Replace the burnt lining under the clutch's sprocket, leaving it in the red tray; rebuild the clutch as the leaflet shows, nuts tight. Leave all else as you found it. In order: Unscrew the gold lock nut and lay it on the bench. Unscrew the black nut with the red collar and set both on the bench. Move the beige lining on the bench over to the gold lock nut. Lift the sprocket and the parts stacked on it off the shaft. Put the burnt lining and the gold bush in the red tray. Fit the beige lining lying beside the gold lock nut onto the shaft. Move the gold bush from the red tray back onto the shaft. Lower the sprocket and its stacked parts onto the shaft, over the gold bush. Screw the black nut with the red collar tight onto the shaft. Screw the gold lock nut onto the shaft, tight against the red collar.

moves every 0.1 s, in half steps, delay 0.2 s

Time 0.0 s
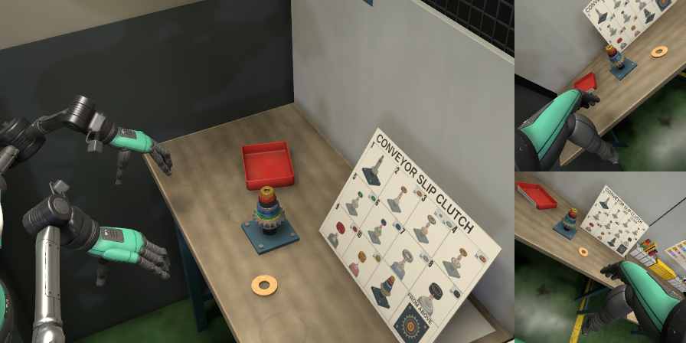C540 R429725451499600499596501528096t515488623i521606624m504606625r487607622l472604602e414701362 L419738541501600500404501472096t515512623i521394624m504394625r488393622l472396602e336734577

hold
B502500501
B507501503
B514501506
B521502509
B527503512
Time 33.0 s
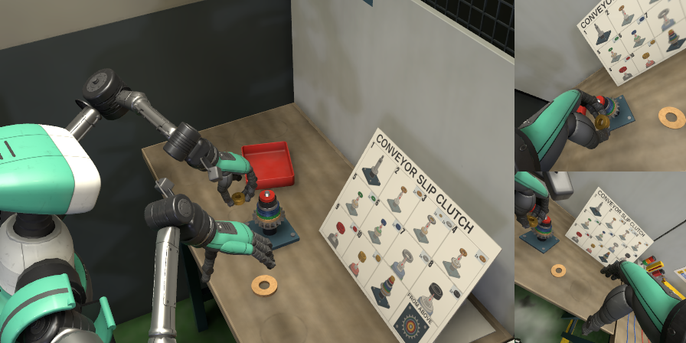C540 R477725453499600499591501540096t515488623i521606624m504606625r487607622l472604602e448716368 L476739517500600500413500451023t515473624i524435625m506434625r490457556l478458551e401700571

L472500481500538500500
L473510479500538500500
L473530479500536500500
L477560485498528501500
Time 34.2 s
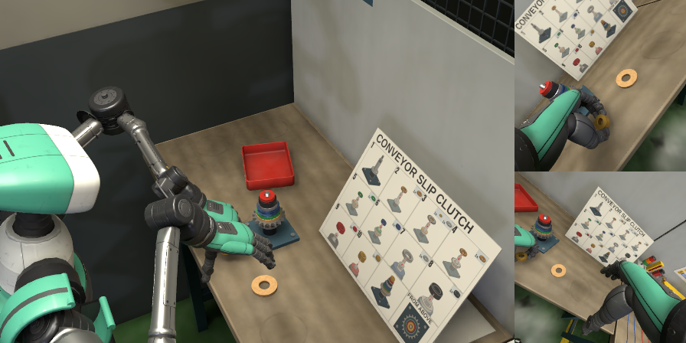C540 R478726453499600499591501540096t515488623i521606624m504606625r487607622l472604602e447716367 L467773510500600500400500494023t514472624i524435625m506434625r490457556l478458551e397719582

hold
hold
hold
Lt501490498i499505499m500505499
L500500500500502500500t500496500i500502500m500502500
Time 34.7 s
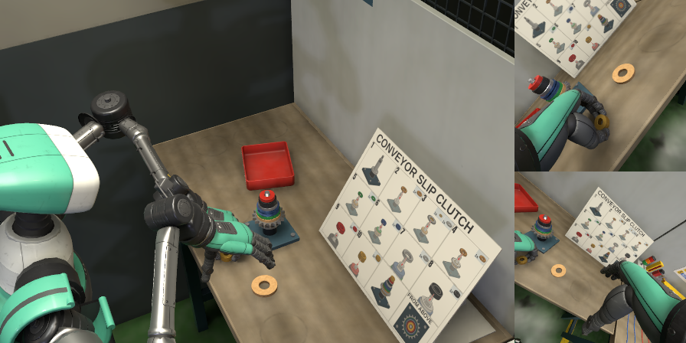C540 R477725453499600499591501540096t515488623i521606624m504606625r487607622l472604602e447716367 L467777510500600500400500494023t514473624i524435625m506434625r490457556l478458551e397722582

Lt500501500i500499500m500499500
L500498500500502500500t500501500i500498500
L500476500500502500500t500502500i500498500m500498500e496482501
L500448500t500502500i500497500m500497500
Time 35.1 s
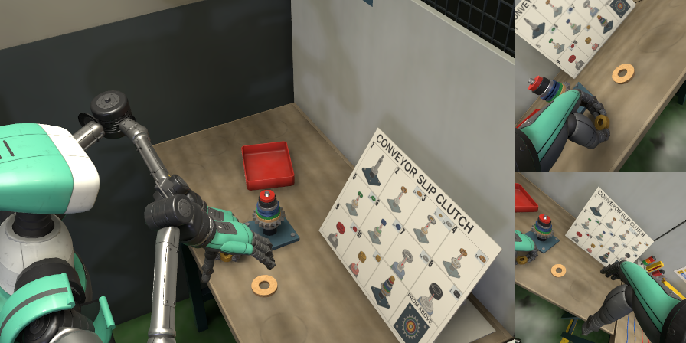C540 R477725453499600499591501540096t515488623i521606624m504606625r487607622l472604602e447716367 L467777510500600500400500495024t514474625i524435625m506433625r490457556l478458551e397722582

L500416500t500506500i500494500m500494500r500501501l500501501
L500400500t501511500i500489500m500489500r500503503
L499388502t501512500i500487500m500488500r500502506l500501504e492450491
L501388502r500501504
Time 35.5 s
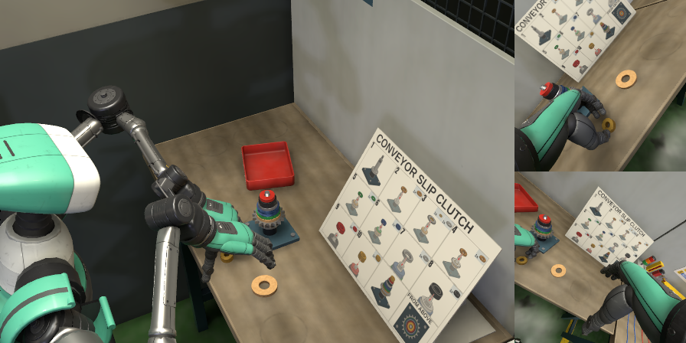C540 R478725453499600499591501540096t515488623i521606624m504606625r487607622l472604602e447716367 L467768510500600500400500496031t514477624i524431625m506430625r490458556l478459551e396718582

L514392510500504500500r500500503l501501506
L530402519500508500500m501499500r500500502
L553428539500512500500l501501504
L572456553500516500500r500500502e508500494
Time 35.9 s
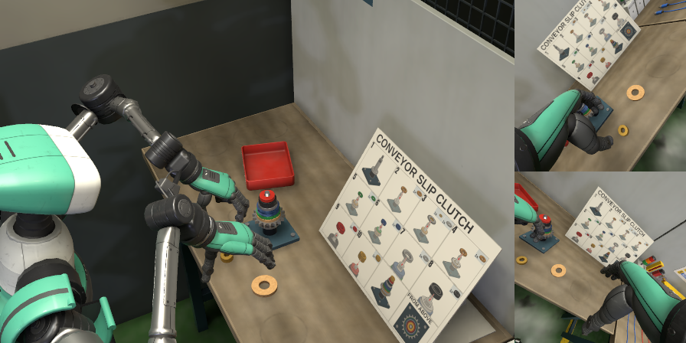C540 R478725453499600499591501540096t515488623i521606624m504606625r487607622l472604602e448716368 L468745511500600500400500496055t515488624i524418625m506418625r490460561l478460555e395709581

L585478565500518500500r500500502e512508495
L585492565500520500500r500500502e519514491
L571516555500526500500r500500502e515528498
L555536541501530498500
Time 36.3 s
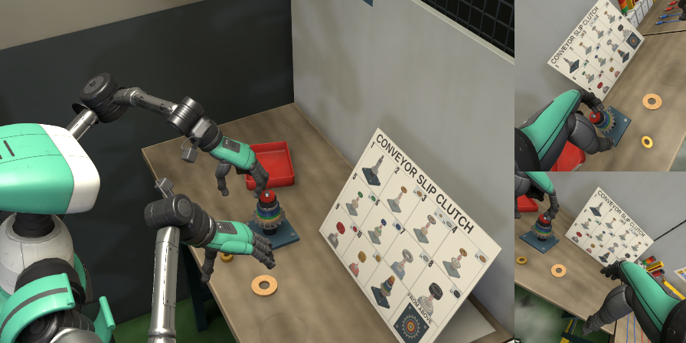C540 R477725453499600499591501540096t515488623i521606624m504606625r487607622l472604602e447716367 L481734520500600500400500507056t515489624i524418625m507418625r490460564l479461559e396708579

L531556524501526498500
L510562507501520498500
L500558500
L498546499
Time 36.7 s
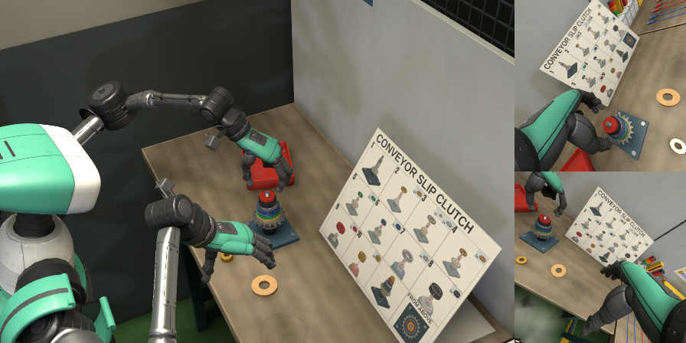C540 R478726453499600499592501540096t515488623i521606624m504606625r487607622l472604602e448716367 L492740529499600500403499525056t515489624i524418625m507418625r490460566l479461559e399714579

L498528499
hold
L498500499498502499500
hold
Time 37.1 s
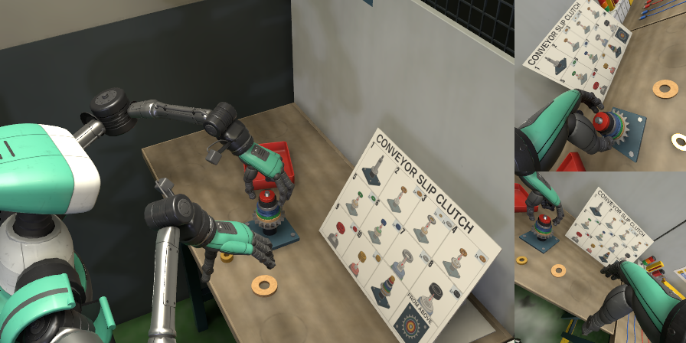C540 R477725453499600499591501540096t515488623i521606624m504606625r487607622l472604602e447716367 L492750530500600501404500530056t515489624i524418625m507418625r490460566l479461559e399719580

L500498500500500500500
L500500500t500494500i500506500m500506500
L500500500500498500500t500489500i500511500m500511500
L500500500500498500500t500488500i500512500m500512500
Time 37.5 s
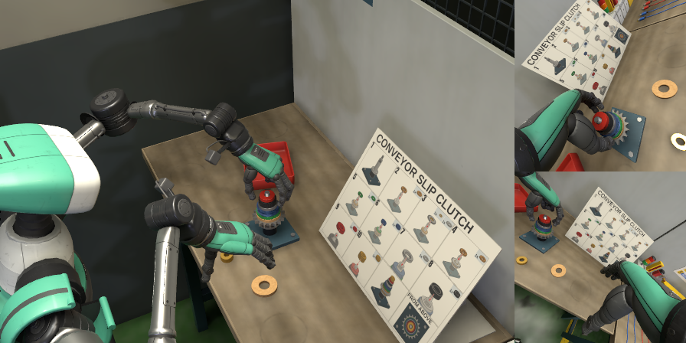C540 R477725453499600499591501540096t515488623i521606624m504606625r487607622l472604602e448716367 L492750529500600500405500530056t515489624i524418625m507418625r490460566l479461559e398719581

L500498500500498500500t500498500i500501500m500501500
L498498499500498500500t501488497i499505499m499505498r500500499l500500499
L498500499500498500500t502475493i498511497m499511496r500500497l500500497
L500500500500492500500t503467489i498517496m499516494l501500497
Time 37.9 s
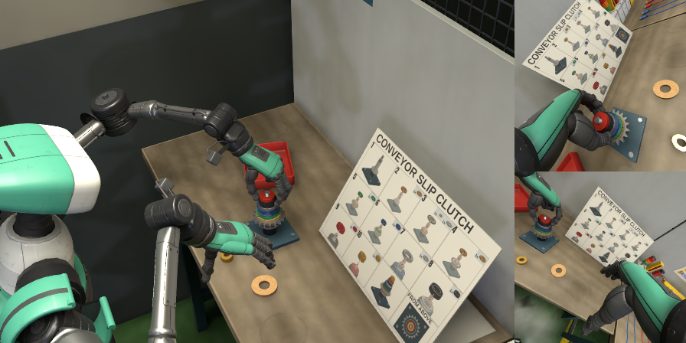C540 R478725453499600499591501540096t515488623i521606624m504606625r487607622l472604602e447716367 L492750529500600500404500529038t515480625i524427626m507427626r490460566l479461559e399719581

L500498500500480500500r500500497
L500498500500460500500t504467488i498519495m500518494r500500497l501499498e502480494
L500498500502434501500l501499498
L499498502502416501500r500500497l500500498
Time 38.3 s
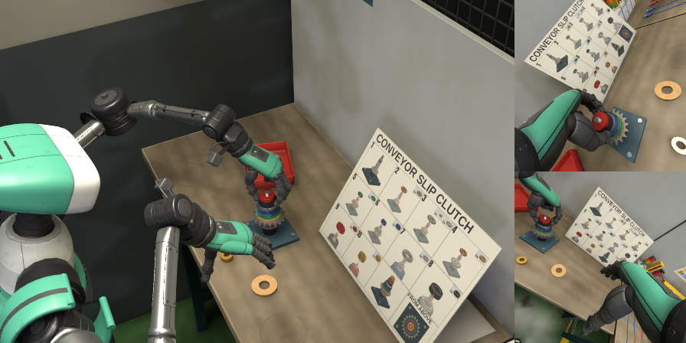C540 R477725453499600499591501540096t515488623i521606624m504606625r487607622l472604602e447716367 L492750529500600500403500523034t514477624i524428625m506428625r490460563l479461556e399719580

L499498502502410501500r500499497l500500498e530464463
L501498502500410500500
L499498502502408501500t505469490i498517496m499517495r500499498l500499498
L499498502502426501500t505470490i498516496m499516495r500499498
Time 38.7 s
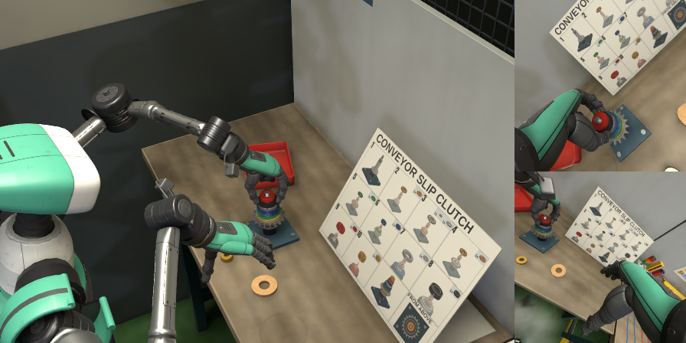C540 R478725453499600499592501540096t515488623i521606624m504606625r487607622l472604602e447716367 L492750529500600500402500479034t514477624i524428625m507428625r490460560l479460554e402713576

L499498502502462501500t504471490i498515496m499514495
Lt503473492i497514497r500499499l500499499
Lt503474493i498513497m500512496r500499499
L499498502500500500500t502475493l500499499
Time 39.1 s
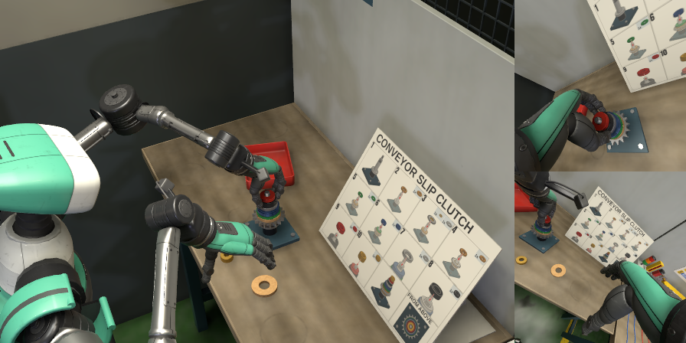C540 R478726453499600499591501540096t515488623i521606624m504606625r487607622l472604602e447716367 L492750529500600500428500430034t515478624i525429625m506429625r490459557l478459552e409710568

Rt500502501i500498501m500497500r500497500l500498501 Lt501481495i499510498m500509497
Rt500508501i500492501m500492500r500492500l500494503 Lt500493499i499503499m500503499
Rt500511501i500489501m500488500r500488500l500492504 L500500500500500500500t500501500i500499500m499500500r500500501l500501501
Rt500512500i500487500m500488500r500488500 L500500500500498500500i500498500m500499500
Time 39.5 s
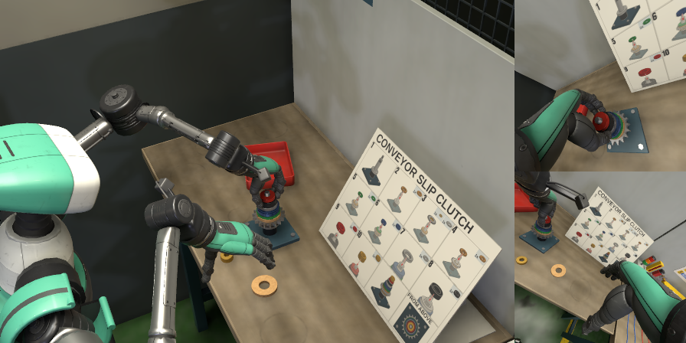C540 R478726453499600499591501540096t515489623i521604625m504605625r488605622l472603603e447716367 L492750529500600500429500430035t516479624i524429625m507429625r490458556l478458551e409709567

Rt500504500i500499500m500499500r500494500l500495502 L501500504t500501500i500498500m500498500
Rt500516501i500493501m500496500r500494500l501494503 L509498528500498500500t500501500i500497500m500497500e491496508
Rt500504500i500497500r500498500 L522496544t500505500i499496500m500495500r500501501l501500501e491496508
Ri500497500m500495500r500497500 L541496508t499500499i499497500m500497500r500500503
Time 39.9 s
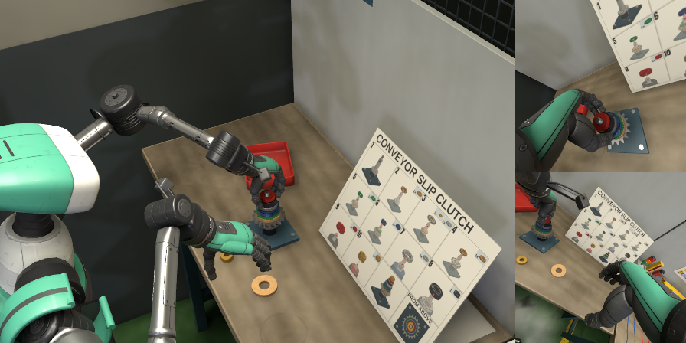C540 R477725453499600499591501540076t515501624i521592625m504593625r488592622l472596607e447716367 L492750530500600500430500429039t516481624i524427625m506427625r490458557l478459552e409709567

Rt500498499i500502499m500499500 L550498452t498490499r500501504l501501505
Rt501518499i500493500m500495500 L520498425t501482500
Rt500499500i500499500m500498500 L471500435t502483499l500501503
L425498484t501496500r500500502l500500502e470488537
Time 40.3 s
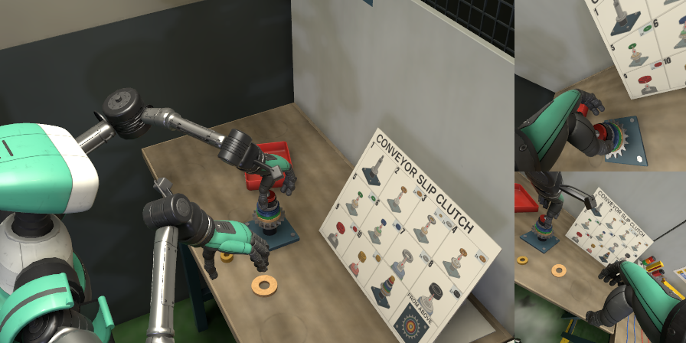C540 R477725453499600499591501540068t515507624i521590626m504590625r488589622l473591609e447716367 L500749528499600500430500429051t514489624i523423625m506423625r490459561l479460555e413709563

Ri500503500 L411496534t500501500l500500502e447490568
L431500578t500503501r500500502e438500575
L466502588i498508500m496518498r500500502e452508557
L522498559i497514500m499508499l500500501
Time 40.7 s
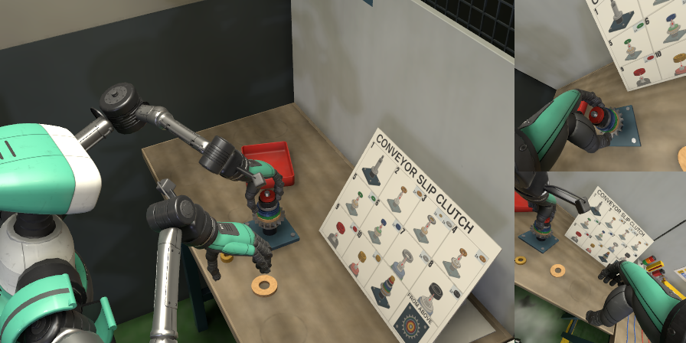C540 R478726452499600500592501540067t515507624i521588626m504588625r488589622l473591609e447716367 L490749525501600501429501429054t515481624i526416626m510408627r490459563l479460558e409708566

L570498517i499504500m500501500r500500502
L587502459i500500499
L571502423i500498500m500498500r500501501
L522500411t515493501m500499500e539490440
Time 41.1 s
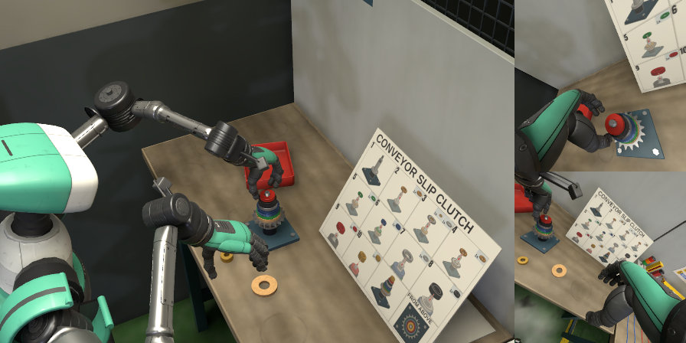C540 R477725453499600499591501540068t515505624i521589626m504588625r488589622l473591609e447716367 L493749536499600500430499429047t509487624i523425625m506425625r490459565l478460559e406709571

L476500432t518483501
L430500483t505494500
L412498536t500499500
L431500580t497502500
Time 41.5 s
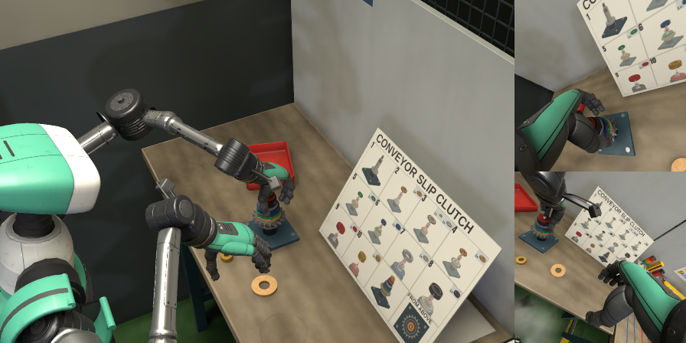C540 R478726452499600499592501540068t515505624i521589626m504588625r488589622l473591609e447716367 L497750522499600501430500429045t516484624i523423625m506423625r490460566l478460559e414708560

L465502590m496518498
L522500559i497513499e490506514
L570498517i500504500m500501500e531500467
L587502461i500501500e560502432
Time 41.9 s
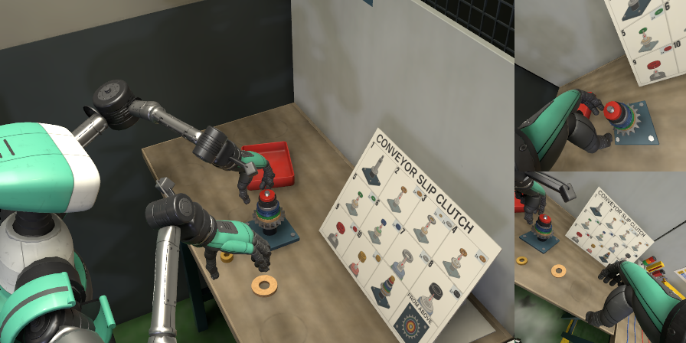C540 R478726453499600499591501540068t515505624i521589626m504588625r488589622l473591609e447716367 L486750534500600500430500429046t515483624i524420626m506423625r490460566l478460559e404709573

L571500423e559496420
L522498411t515492502i500499500m500499500
L476498432t518483502
L430500483t505494500
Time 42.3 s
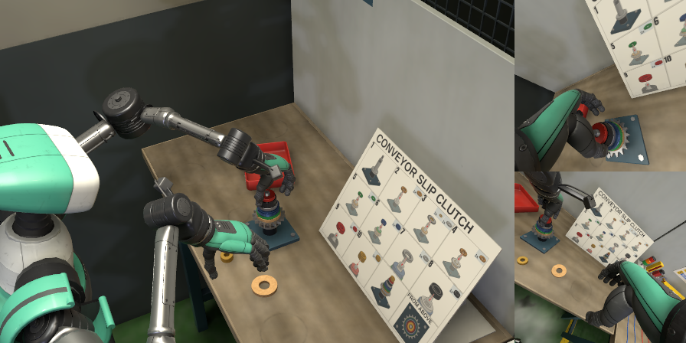C540 R477725453499600499591501540068t515505624i521589626m504588625r488589622l473591609e448716368 L498750530498600500429499429057t501497622i523424625m506424625r490460566l478460559e412709563

L414498537t500499500
L431498580t498502500e438500575
R494500507 L463502589m496517498e450502556
R497516518501496498500 L522498559t499501500i497513500
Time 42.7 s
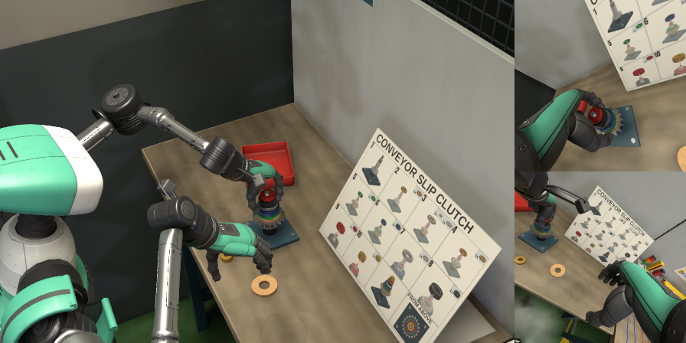C540 R479726452499600500592501540068t515505624i521589626m504588625r488589622l473591609e448716367 L489749527501600501429501429055t517482624i527412626m508411626r490460566l478460559e410708566

R511542533500492500500 L572500517i499504500m500501500
R526564554500488500500 L589502460i500501500
R528578567500484500500 L571502423i501499500
R523582576502482501500 L522500411t514492501e539490440
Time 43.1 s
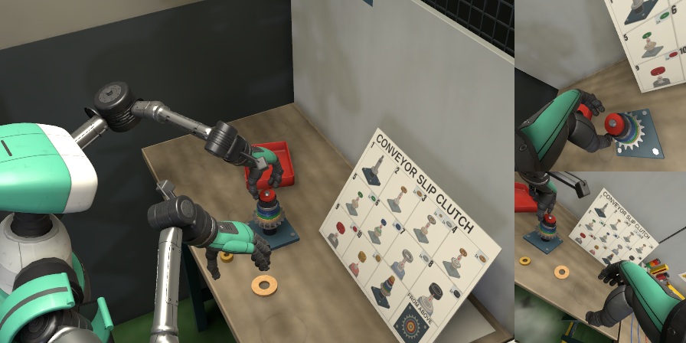C540 R478731458499600499590501544068t515505624i521589626m504588625r488589622l473591609e449717368 L493749536499600500430499429047t509487624i523425625m506424625r490460566l478460559e406709571

R526584574502482501500 L476500432t517483501i500499500
R525584576502484499500 L429498485t504495500
R521584577501484496500 L412496536t499500500
R517590570501486498500 L431498580
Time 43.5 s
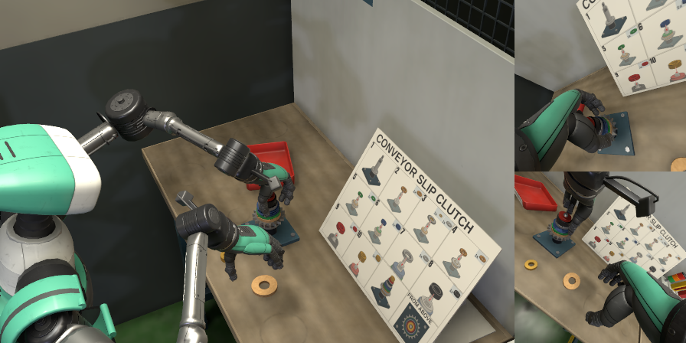C540 R484748472499600499584502554068t515505624i521589626m504588625r488589622l473591609e456719375 L496750521499600501430500429043t517482624i524424626m506423625r490460566l478460559e414708560

R511592555501488498500 L465502590m496518498
R504580530502492499500 L522498559i497514499e487506515
R503564511 L570498517i499504500m500501500e531500467
R506538500e501508498 L587502459i500501500e556500431
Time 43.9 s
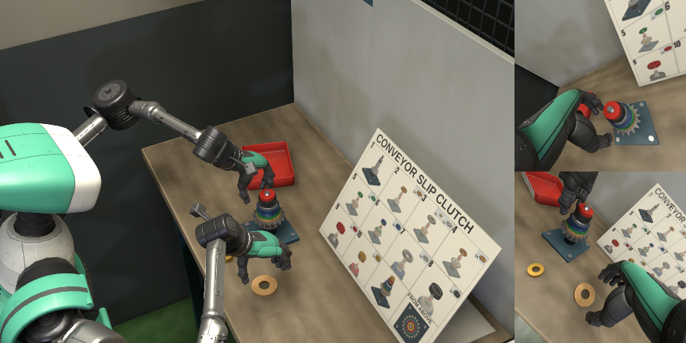C540 R487766485499600499579501562068t515505624i521589626m504588625r488589622l473591609e463724384 L486749536500600500430500429045t515483624i524422626m506424625r490460566l478460559e404709573

R504518499 L574502428i500498500e561502420
L547498435t515493502m500499500e541498439
L525500472t518483502
Lt505493500
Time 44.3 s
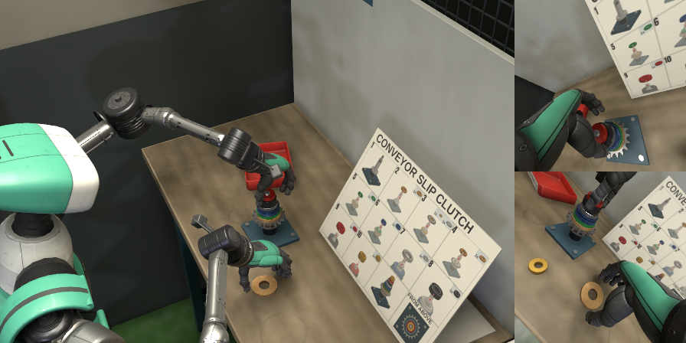C540 R487772486500600500578500563068t515505624i521589626m504588625r488589622l473591609e463726385 L499749528499600500429499429054t508493624i523424625m506424625r490460566l478460559e412709563

L499500502t500499500
Lt497501500
hold
hold
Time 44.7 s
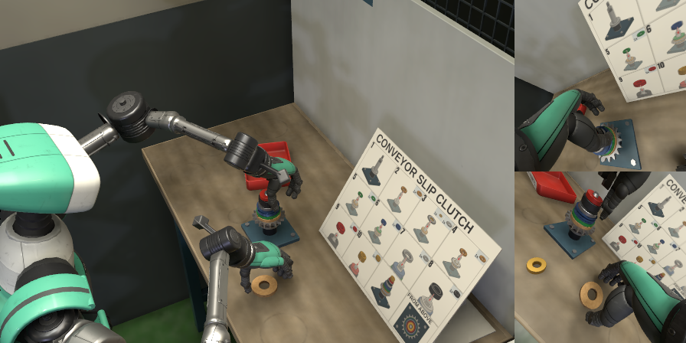C540 R488773486499600500578501562068t515505624i521589626m504588625r488589622l473591609e463726385 L502750527499600500430500429043t517482624i523423625m506423625r490460566l478460559e415709559

L501498498
hold
hold
hold
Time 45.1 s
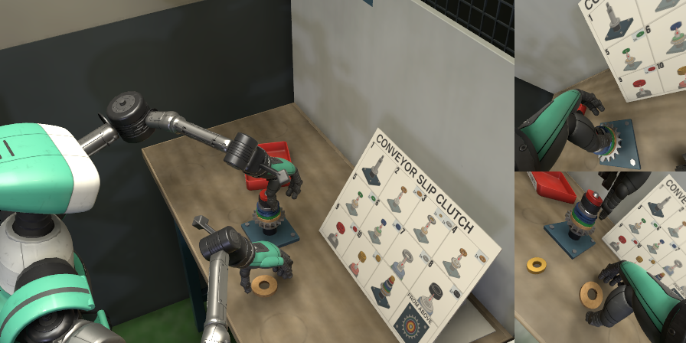C540 R488773486500600500578500562068t515505624i521589626m504588625r488589622l473591609e463726385 L502750527499600500430500429044t515483625i523423625m506423625r490460566l478460559e415709559

L476500476
L447500459
L421498485
L413498535e446492570
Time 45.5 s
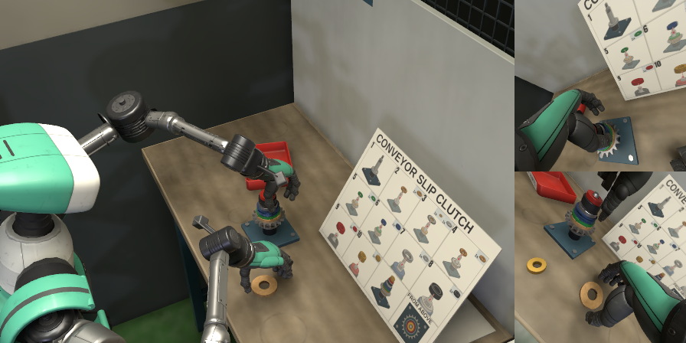C540 R488773486499600500578500562068t515505624i521589626m504588625r488589622l473591609e463726385 L499750524500600500430500429044t515483625i523423625m506423625r490460566l478460559e415709559

L433500578
L464502592i498506500m496519498
L519498562i497514500m499510499
L570498519i499505500m500502500
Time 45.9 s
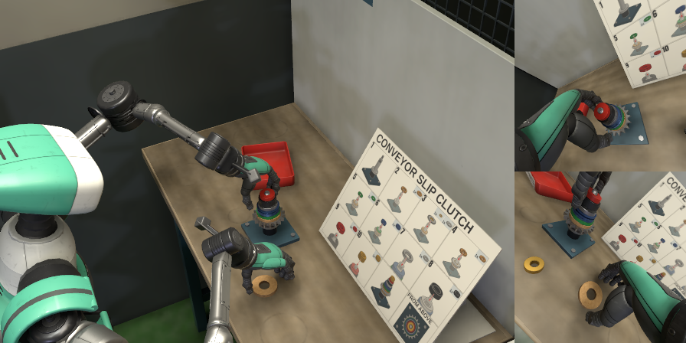C540 R488773486499600500578501562068t515505624i521589626m504588625r488589622l473591609e463726384 L486750531500600501429501429049t515483625i525416625m507420625r490460566l478460559e407708570

L587504459i500501500m500498501e558498432
L571504423i500499500
L524500411t515493501
L476500432t517484501
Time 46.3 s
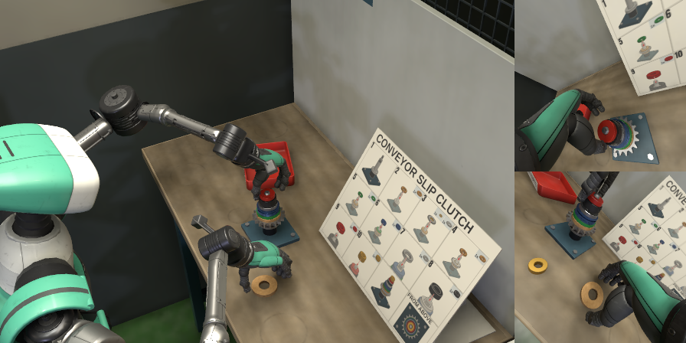C540 R487773486500600500578500562068t515505624i521589626m504588625r488589622l473591609e463726385 L496750533498600500430499429055t498494622i523424625m506424625r490460566l478460559e409710567

L429500485t504495500
L411496538t499500500e443492573
L432498580m498505499e439496574
L465502590m496518498
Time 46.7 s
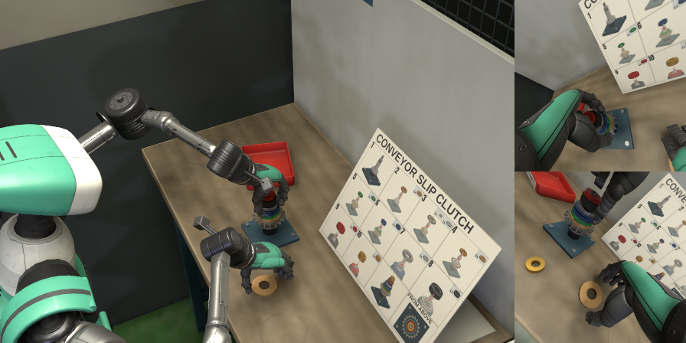C540 R488773485499600500578500562068t515505624i521589626m504588625r488589622l473591609e463726384 L494750521500600500429500429045t517482624i524424625m508418626r490460566l478460559e413709562

L520500560i496514500m499510498
L570500519i499504500m500502499
L587502461i500501500m500499500
L571502423i501498500m500498501e559496420
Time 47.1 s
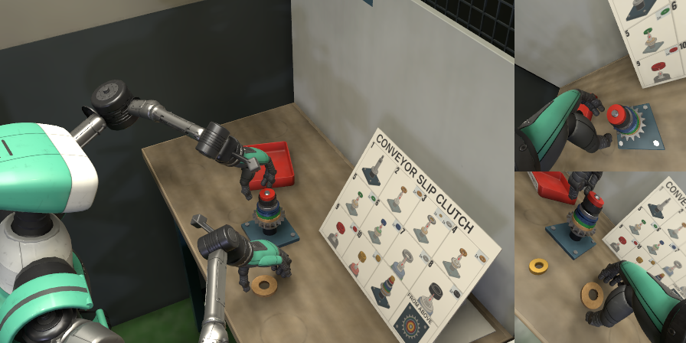C540 R487772486500600500578500562068t515505624i521589626m504588625r488589622l473591609e463726385 L489749537500600500430500429043t515483624i523424625m506425625r490460566l478460559e404710573

L522498411t515493502
L476498432t517484501m500499500
L430498483t504495500
L412498536t499499500
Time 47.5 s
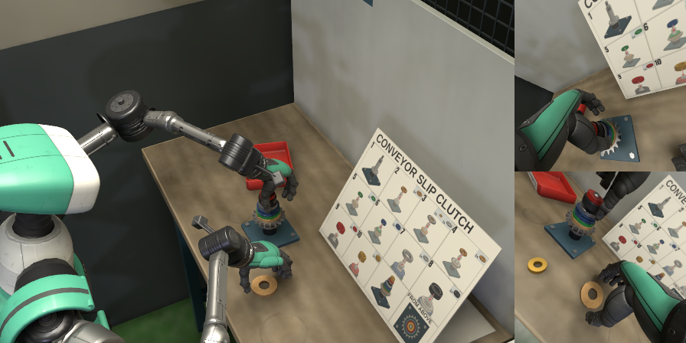C540 R488773486499600500578500562068t515505624i521589626m504588625r488589622l473591609e463726385 L498750524499600500430499429047t515485625i524423625m506424626r490460566l478460559e414709560

L432500580e438498575
L464502592t498501500m496518498
L520498560i496514500m499510499
R499498498 L570498517i499504500m500502500
